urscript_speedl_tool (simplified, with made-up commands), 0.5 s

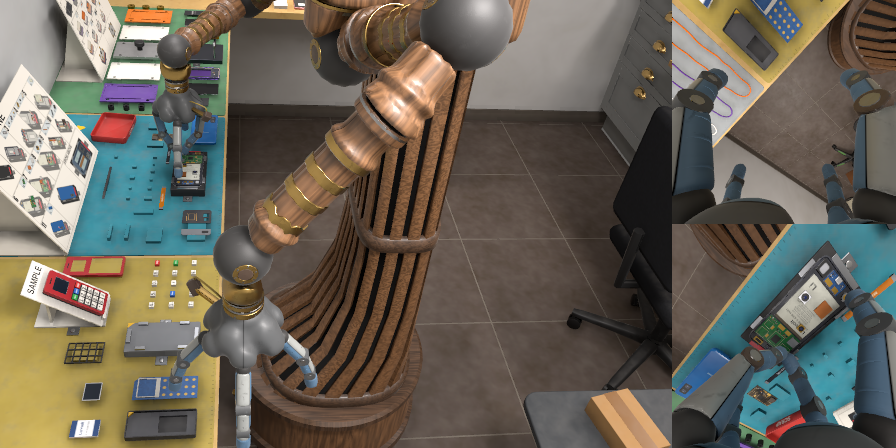R -329 1058 1533, 1 100 -3, -99 0 -10, 0, tips 0 -7 179, 115 0 177, 0 9 180, -116 0 177. L -72 918 677, 0 100 0, -9 0 100, 195, tips 0 110 179, 110 0 179, 0 -110 179, -110 0 179. Base. Camera 1937, 6 64 76, 100 -9 0

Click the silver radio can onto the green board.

right: speedl(in_tool([-0.001, 0.001, 0.023, 0.00, 0.00, 0.00]), a=5)
right: rq_move(255)
right: set_thumb([0.000, 0.000, 0.000])
right: set_index([0.000, 0.000, 0.000])
right: set_middle([0.000, 0.000, 0.000])
right: set_ring([0.000, 0.000, 0.000])
left: speedl(in_tool([0.000, 0.000, 0.000, 0.00, 0.00, 0.00]), a=5)
left: rq_move(0)
left: set_thumb([0.000, 0.000, 0.000])
left: set_index([0.000, 0.000, 0.000])
left: set_middle([0.000, 0.000, 0.000])
left: set_ring([0.000, 0.000, 0.000])
set_base([0.000, 0.000, 0.000])
